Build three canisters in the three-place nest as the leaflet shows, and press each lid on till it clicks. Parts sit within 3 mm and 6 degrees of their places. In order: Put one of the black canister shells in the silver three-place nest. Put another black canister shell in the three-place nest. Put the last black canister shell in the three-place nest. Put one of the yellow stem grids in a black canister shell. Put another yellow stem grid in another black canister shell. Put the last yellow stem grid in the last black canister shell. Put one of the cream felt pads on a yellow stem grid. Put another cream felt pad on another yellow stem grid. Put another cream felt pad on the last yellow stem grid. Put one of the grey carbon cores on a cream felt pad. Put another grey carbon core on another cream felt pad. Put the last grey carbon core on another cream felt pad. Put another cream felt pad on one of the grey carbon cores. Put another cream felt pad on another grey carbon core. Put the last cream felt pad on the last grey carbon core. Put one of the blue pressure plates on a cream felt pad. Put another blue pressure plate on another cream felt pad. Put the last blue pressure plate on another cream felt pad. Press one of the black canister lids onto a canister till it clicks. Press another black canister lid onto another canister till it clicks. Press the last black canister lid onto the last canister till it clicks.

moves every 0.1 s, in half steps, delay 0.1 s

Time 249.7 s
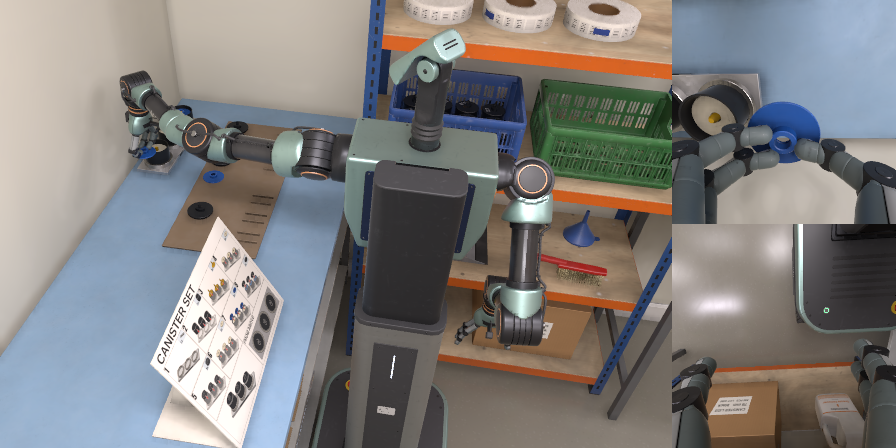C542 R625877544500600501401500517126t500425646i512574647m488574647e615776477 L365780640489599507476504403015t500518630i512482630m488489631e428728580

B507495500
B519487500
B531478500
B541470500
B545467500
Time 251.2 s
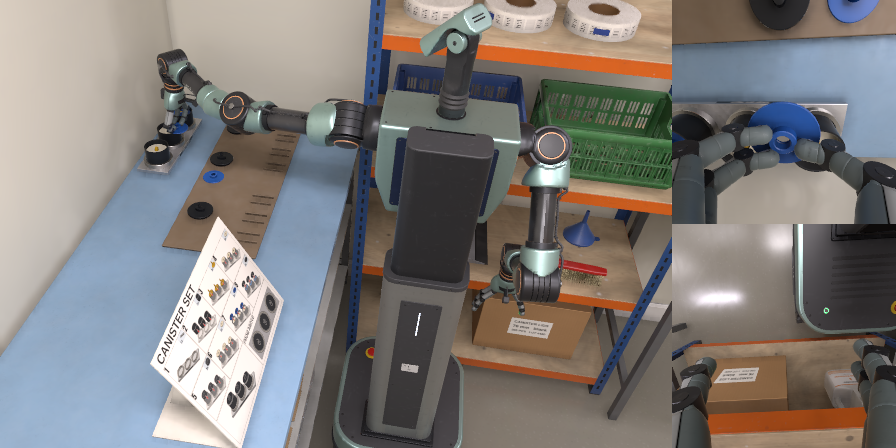C542 R641877580500600501401500517126t500425646i512574647m488574647e633776511 L382779676489599507476504403015t500518630i512482630m488489631e446728615

L501496496 B533533500
B524524501
B512512501
hold
hold
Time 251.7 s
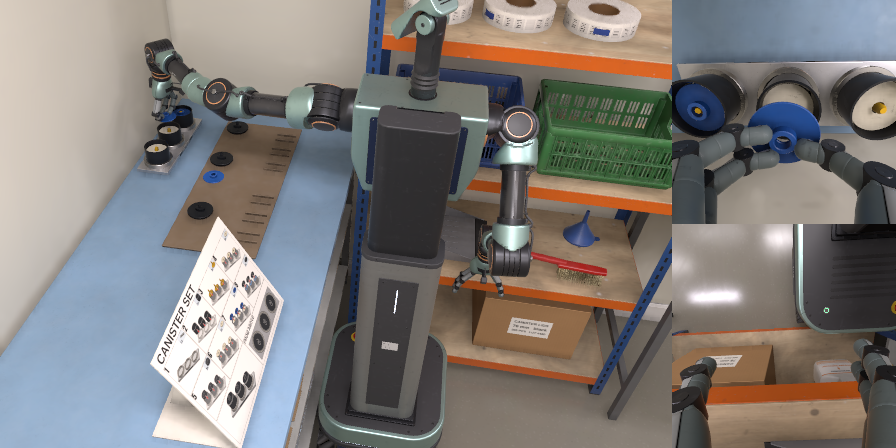C542 R630877596500600500401500517126t500425646i512574647m488574647e621776529 L370781693490599506476503403015t500518630i512482630m488489631e434728632

hold
hold
hold
hold
hold
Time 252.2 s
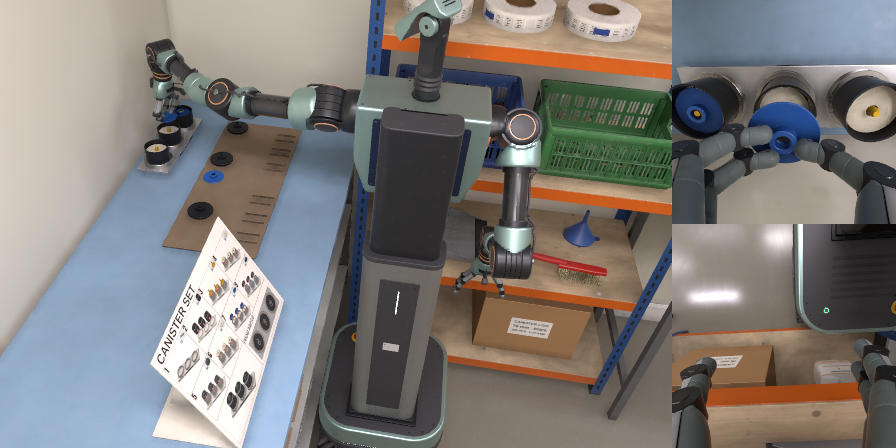C542 R631877595500600500401500517126t500425646i512574647m488574647e621776528 L371780691489599506476504403015t500518630i512482630m488489631e434728632

hold
hold
hold
L501508499
L504518499
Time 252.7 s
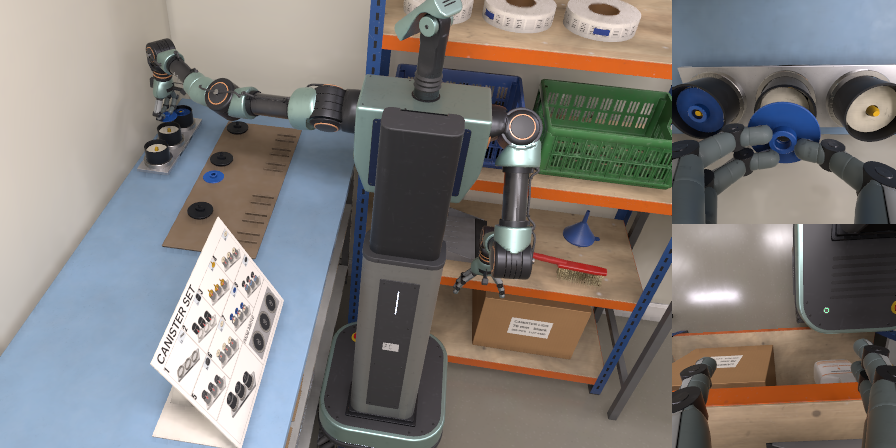C542 R631877596500600501401500517126t500425646i512574647m488574647e621776529 L371780691489599506476504403015t500518630i512482630m488489631e434728632

L506518497
L503512497
hold
hold
hold
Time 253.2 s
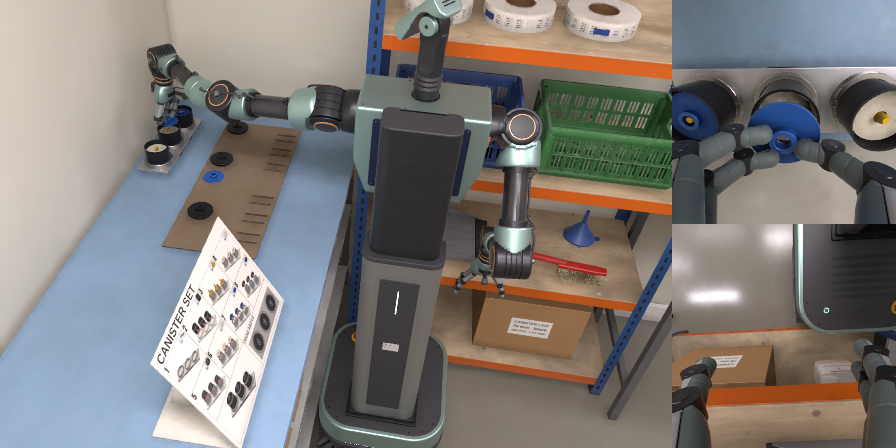C542 R631877596500600501401500517126t500425646i512574647m488574647e621776529 L372784691489599506476504403015t500518630i512482630m488489631e434730632

hold
hold
hold
L501496496
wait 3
L501508499
L501520499501500501500
